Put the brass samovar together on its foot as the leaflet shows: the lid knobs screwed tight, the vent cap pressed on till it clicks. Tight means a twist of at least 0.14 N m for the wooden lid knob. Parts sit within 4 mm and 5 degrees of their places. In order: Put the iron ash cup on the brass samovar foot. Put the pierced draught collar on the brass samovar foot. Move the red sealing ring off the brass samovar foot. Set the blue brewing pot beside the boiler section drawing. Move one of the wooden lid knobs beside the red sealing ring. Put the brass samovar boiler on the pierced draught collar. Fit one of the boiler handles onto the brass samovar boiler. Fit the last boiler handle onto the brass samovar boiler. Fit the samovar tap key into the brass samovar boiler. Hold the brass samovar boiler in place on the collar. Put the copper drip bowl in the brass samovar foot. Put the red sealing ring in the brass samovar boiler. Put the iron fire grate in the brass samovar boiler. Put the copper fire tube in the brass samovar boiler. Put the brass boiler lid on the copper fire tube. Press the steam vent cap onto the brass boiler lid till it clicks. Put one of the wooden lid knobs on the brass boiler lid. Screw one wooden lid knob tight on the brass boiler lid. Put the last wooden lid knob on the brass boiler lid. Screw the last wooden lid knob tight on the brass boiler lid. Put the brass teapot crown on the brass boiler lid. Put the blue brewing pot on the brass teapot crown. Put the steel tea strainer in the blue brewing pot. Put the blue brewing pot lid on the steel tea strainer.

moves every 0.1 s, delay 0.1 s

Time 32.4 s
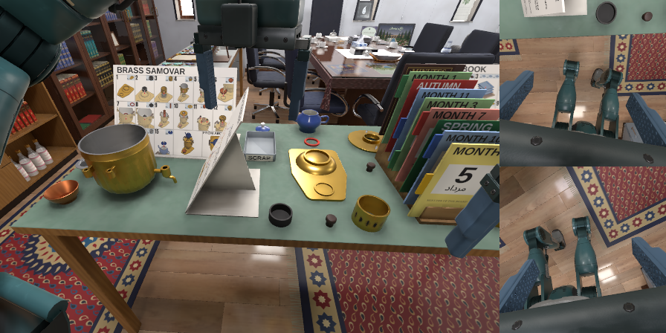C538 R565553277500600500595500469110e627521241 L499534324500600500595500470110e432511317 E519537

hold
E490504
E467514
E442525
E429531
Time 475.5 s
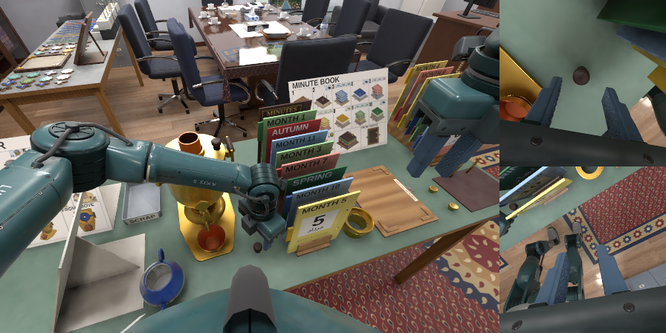C546 R565562306500600500600500502032e626532271 L505639319500600500565500424049e437557308 E500545

L498522500500500499500
L499520500
L500515500
L501510500
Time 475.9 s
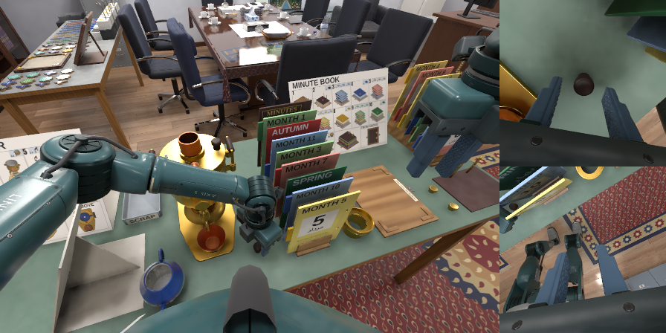C546 R565562306500600500600500502032e626532271 L504648319500600500565499424049e437562306 E500545

L501505500
hold
hold
L499500500501500500460
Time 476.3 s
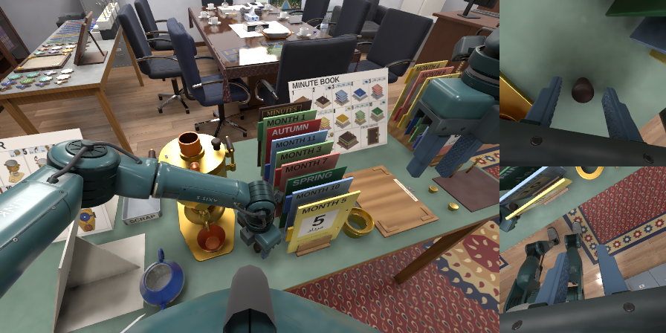C546 R565562306500600500600500502032e626532271 L504650319500600500565499424049e438563306 E500545

L499500500501500500460
L500500500500500500460
L500500500500500500466
hold
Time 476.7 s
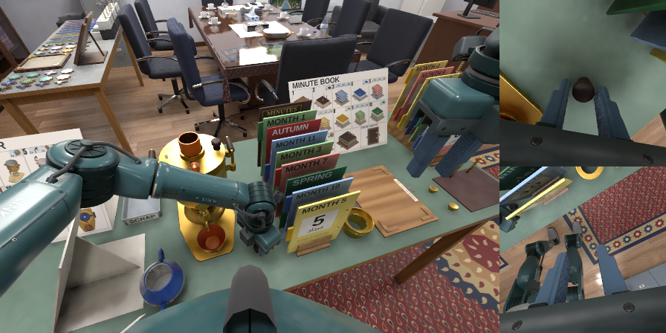C546 R565562306500600500600500502032e626532271 L504650319500600500565500424026e438563306 E500545

L500500500
L500499500
L500496500
L500491500
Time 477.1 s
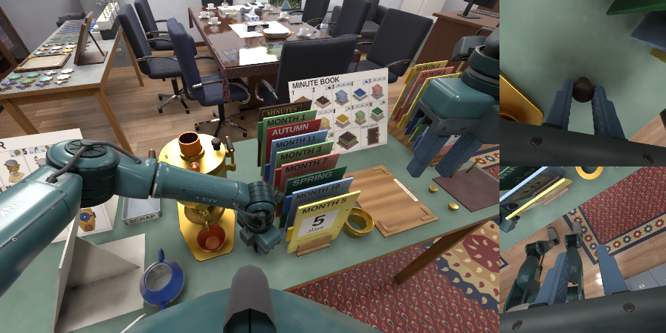C546 R565562306500600500600500502032e626532271 L504650319500600501565500424023e438563306 E500545

L500484500
L500478500
L500475500
L500476500
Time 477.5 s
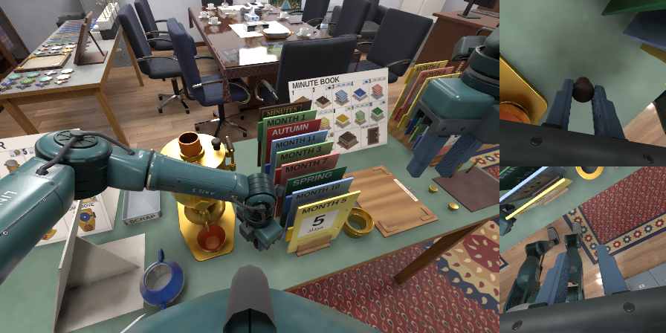C546 R565562306500600500600500502032e626532271 L504643319501600501565500424023e436559307 E500545

L500482500
L500488500
L500494500
hold
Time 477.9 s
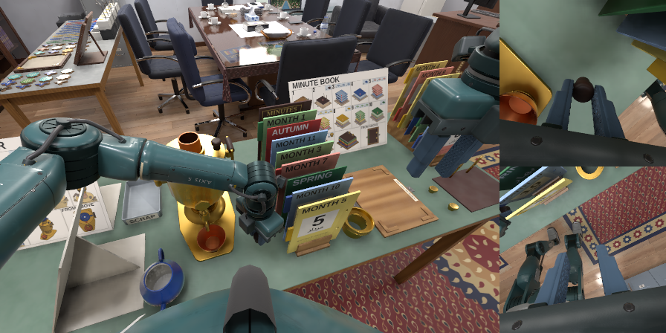C546 R565562306500600500600500502032e626532271 L504635319501600501565500424023e435555308 E500545

hold
L497495500499498500500
L492489500499497500500
L485480500500495500500
L479472499500493500500
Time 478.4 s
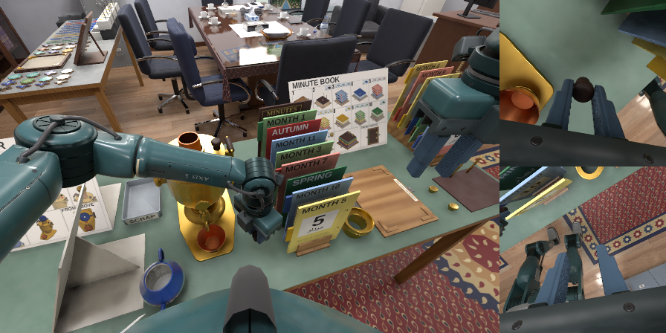C546 R565562306500600500600500502032e626532271 L502632319500600500567500426023e431552308 E500545

L473464499500492500500
L470461498499491500500
L469460498499490501500
L470459498499490501500
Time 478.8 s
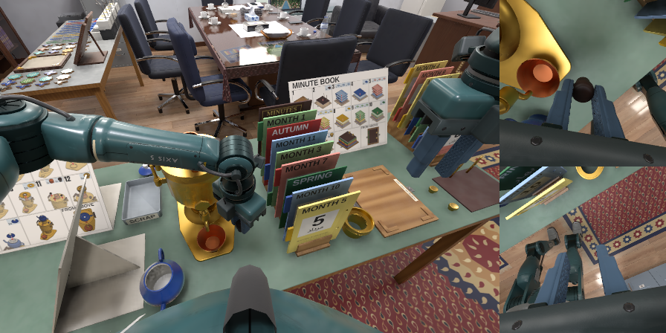C546 R565562306500600500600500502032e626532271 L492619318501600500575499434023e420545306 E500545

L470459498500491500500
L469459498500490500500
L468461501499489501500
L468463507499489501500
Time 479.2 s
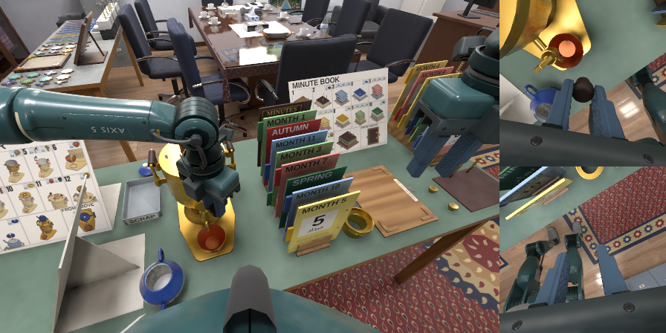C546 R565562306500600500600500502032e626532271 L479601317501600501584500445023e407535300 E500545

L467467515499487500500e476483482
L466473524500486500500
L467483533500485500500
L470491539500485500500
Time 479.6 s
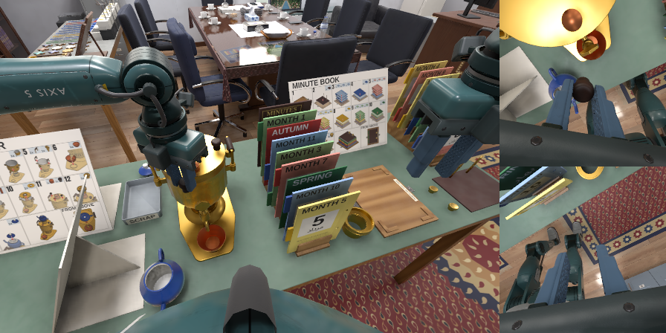C546 R565562306500600500600500502032e626532271 L465587323501600500593499462023e396529292 E500545

L473496543500485501500
L474499543500486501500
L478501540501488500500
L482503535501490500500
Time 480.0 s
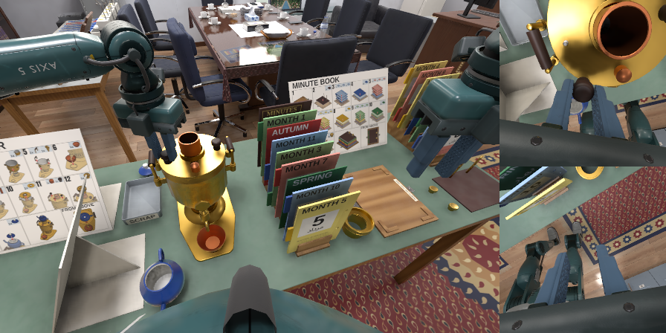C546 R565563306500600500600500502032e626532271 L452584340501600499599499483023e395529292 E500545

L490504526
L497506515
L501505507
L501502502500499500500
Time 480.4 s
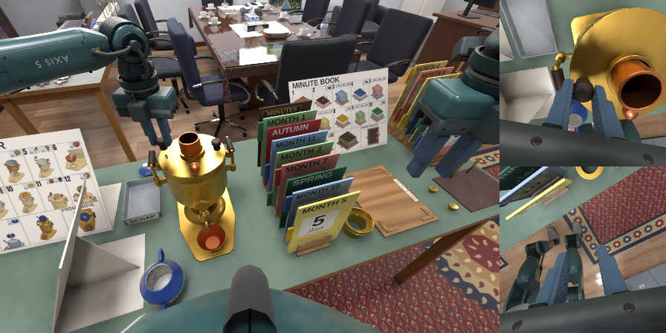C546 R565563306500600500600500502032e626532271 L447586351501600500600499492023e399531294 E500545

hold
hold
hold
hold
L501500497
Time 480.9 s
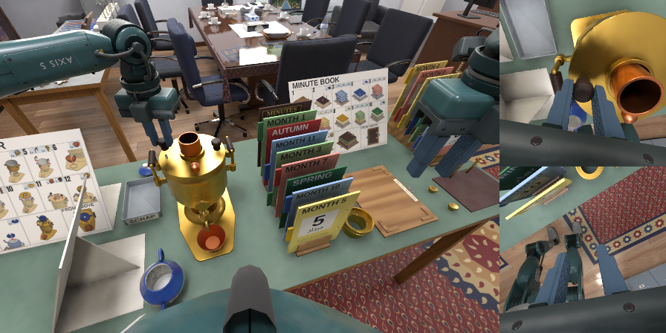C546 R565563306500600500600500502032e626532271 L447587352501600500600499493023e399531295 E500545

L501500494
L501500493
L501501493e496495496
L501502496e498497498
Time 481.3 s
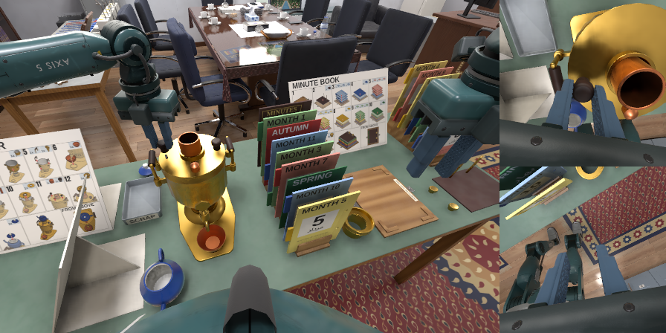C546 R565563306500600500600500502032e626532271 L448587349501600500600499493023e398531294 E500545

L500503498
L500504500
L500505500
L500506500
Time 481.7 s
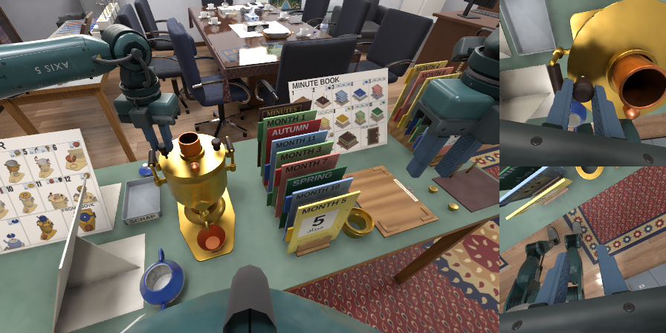C546 R565563306500600500600500502032e626532271 L448588349501600500600499493023e398531293 E500545

L500506500501501500500
L500505500
L500503500500500500500
L500502500
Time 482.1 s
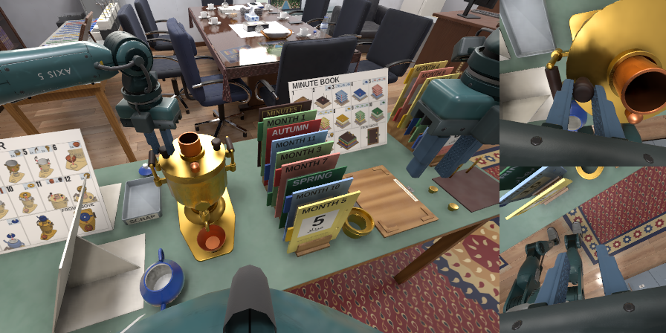C546 R565563306500600500600500502032e626532271 L448590348501600501600499492023e397532293 E500545

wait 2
L500501500
L500503500500502500500
L500503500500513500500
L500504500500525500500
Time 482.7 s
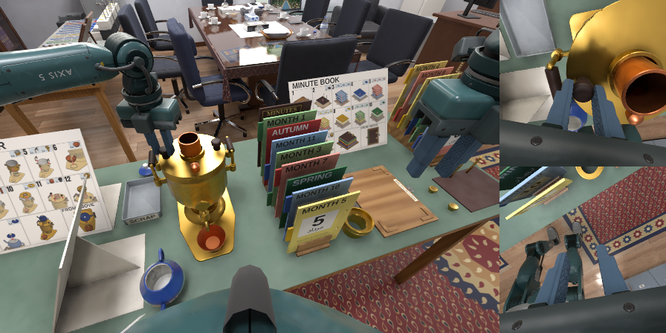C546 R565563306500600500600500502032e626532271 L448591349501600500600499491023e397532294 E500545

L500504500500531500500
L500504500500530500500
L500504500500520500500
hold
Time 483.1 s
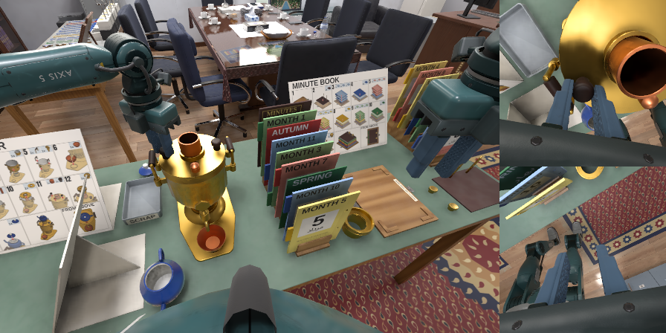C545 R565563306500600500600500502032e626532271 L448591349501600500589499454023e397533294 E500545

hold
hold
L500504500500500501515
L500504500500500501509
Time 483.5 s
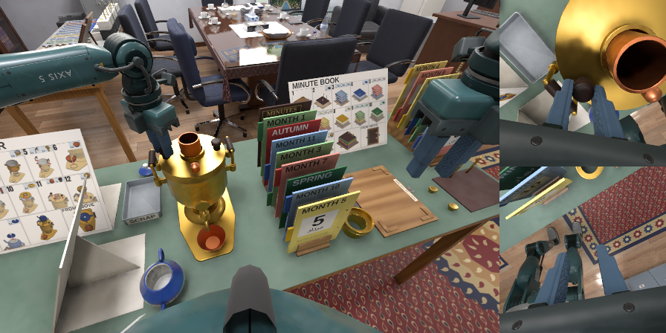C545 R565563306500600500600500502032e626532271 L448591349501600501585499448023e397533294 E500545

hold
hold
L500499500500489500500
L500499500500468499500
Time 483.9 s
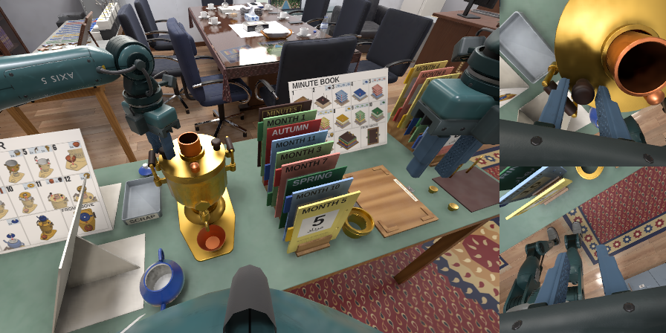C546 R565563306500600500600500502032e626532271 L448592348500600500586500449032e397533294 E500545

L501499501500453499500e501495500
L500499500500449499500
L500498500500448500500
L500499500499447500500
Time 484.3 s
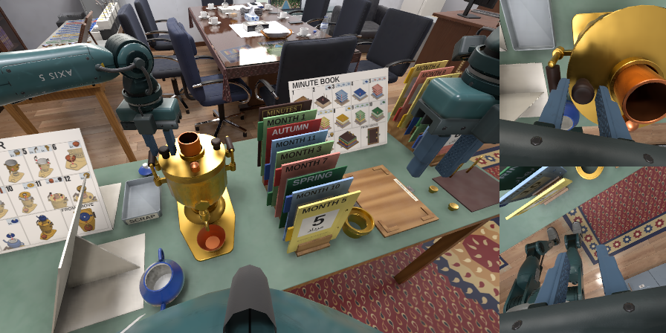C546 R565562306500600500600500502032e626532271 L448591348501600501599499514032e397532293 E500545

L500499501499448499500
L500499501500448499500e501495500
L500499500500448500500
L501499500500448500500
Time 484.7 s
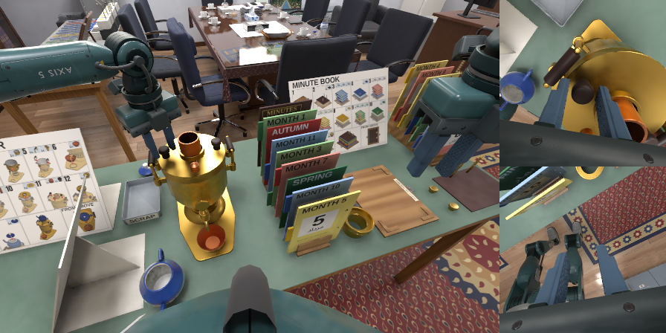C546 R565562306500600500600500502032e626532271 L448590349501600500561499579032e398531294 E500545

L500499500500447500500
L499500500500448499500
L499500500500448499500
L500500500500448500500e501495500
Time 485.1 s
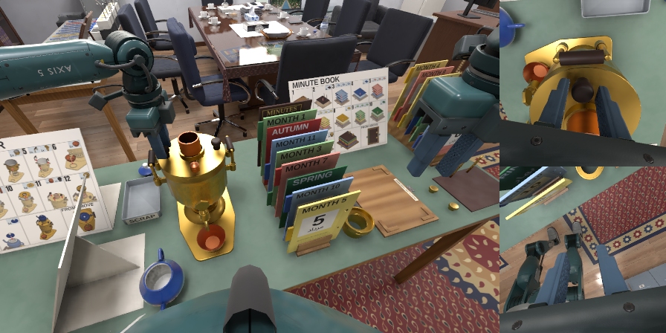C546 R565562306500600500600500502032e626532271 L448590349501600500489500599032e398530294 E500545

L501500500500447500500
L500500500500447499500
L500500500500448499500
L500500500500448500500e502494500
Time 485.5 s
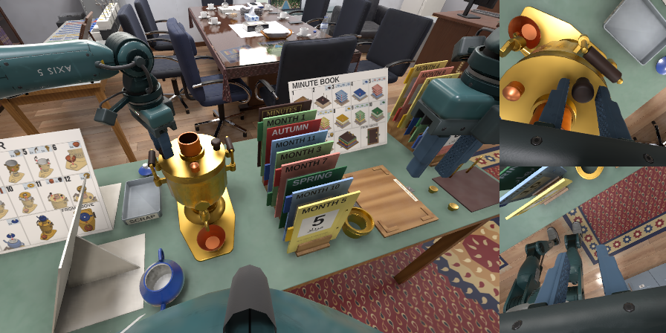C546 R565563306500600500600500502032e626532271 L448590349501600500422500563032e398529294 E500545

L500500500500448500500
L500500500500448499500
L500500500499448499500
L500500500499448500500
